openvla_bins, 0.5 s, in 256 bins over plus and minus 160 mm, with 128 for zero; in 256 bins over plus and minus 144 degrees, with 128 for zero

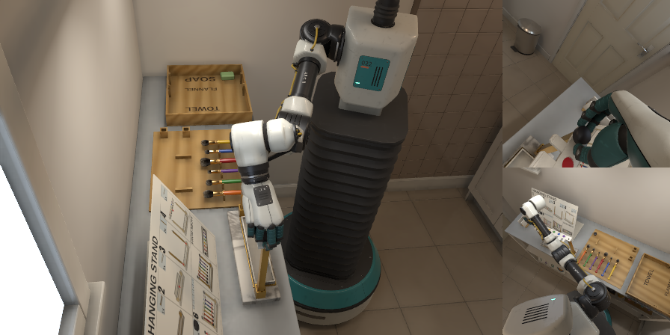R 34 151 957, -6 73 68, 34 65 -68, 23, tips 14 27 125, 24 65 126, 6 64 126, -10 40 66, -21 39 60. Base. Camera 1016, 6 -73 -68

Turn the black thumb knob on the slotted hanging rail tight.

129 128 129 125 169 166 16 130 140 124 127 123 126 128 123 126 128 128 126 129 128 126 128 128 128
